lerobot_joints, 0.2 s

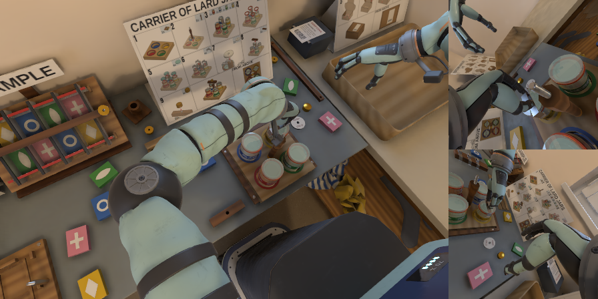R joints 18 56 6 123 102 -103 32, 421 -304 211, 0 0 -100, 82 57 0, 68, tips 13 -1 104, 18 79 106, 3 80 105. L joints 83 23 -84 82 105 -45 -8, 439 -119 110, 3 -4 -100, -1 100 -4, 5, tips 12 -28 104, 13 -53 105, 6 -37 54. Torso joints 279. Base. Camera 255 210 656, 33 -25 -91, -51 -86 6
{"right_j1.pos": 18.2, "right_j2.pos": 56.1, "right_j3.pos": 5.7, "right_j4.pos": 122.6, "right_j5.pos": 102.4, "right_j6.pos": -103.2, "right_j7.pos": 31.6, "right_grip.pos": 84, "right_thumb_x.pos": 12.8, "right_thumb_y.pos": -1.1, "right_thumb_z.pos": 104.4, "right_index_x.pos": 18.0, "right_index_y.pos": 79.4, "right_index_z.pos": 105.5, "right_middle_x.pos": 3.5, "right_middle_y.pos": 79.8, "right_middle_z.pos": 105.3, "left_j1.pos": 83.1, "left_j2.pos": 23.2, "left_j3.pos": -83.8, "left_j4.pos": 82.4, "left_j5.pos": 104.7, "left_j6.pos": -44.8, "left_j7.pos": -8.4, "left_grip.pos": 6, "left_thumb_x.pos": 12.2, "left_thumb_y.pos": -27.7, "left_thumb_z.pos": 103.8, "left_index_x.pos": 13.1, "left_index_y.pos": -53.4, "left_index_z.pos": 105.1, "left_middle_x.pos": 5.6, "left_middle_y.pos": -36.7, "left_middle_z.pos": 54.4, "t1.pos": 279.3, "forward.pos": 0.0, "left.pos": 0.0, "turn_left.pos": 0.0}

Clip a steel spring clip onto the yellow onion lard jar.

{"right_j1.pos": 18.4, "right_j2.pos": 56.2, "right_j3.pos": 5.6, "right_j4.pos": 122.4, "right_j5.pos": 102.5, "right_j6.pos": -103.3, "right_j7.pos": 31.5, "right_grip.pos": 85, "right_thumb_x.pos": 12.8, "right_thumb_y.pos": -0.5, "right_thumb_z.pos": 104.4, "right_index_x.pos": 18.0, "right_index_y.pos": 79.3, "right_index_z.pos": 105.5, "right_middle_x.pos": 3.5, "right_middle_y.pos": 79.6, "right_middle_z.pos": 105.2, "left_j1.pos": 82.2, "left_j2.pos": 22.7, "left_j3.pos": -84.0, "left_j4.pos": 81.6, "left_j5.pos": 104.5, "left_j6.pos": -44.4, "left_j7.pos": -9.4, "left_grip.pos": 0, "left_thumb_x.pos": 13.2, "left_thumb_y.pos": -31.8, "left_thumb_z.pos": 102.8, "left_index_x.pos": 14.1, "left_index_y.pos": -48.4, "left_index_z.pos": 104.1, "left_middle_x.pos": 5.6, "left_middle_y.pos": -37.2, "left_middle_z.pos": 53.5, "t1.pos": 278.7, "forward.pos": 0.0, "left.pos": 0.0, "turn_left.pos": 0.0}
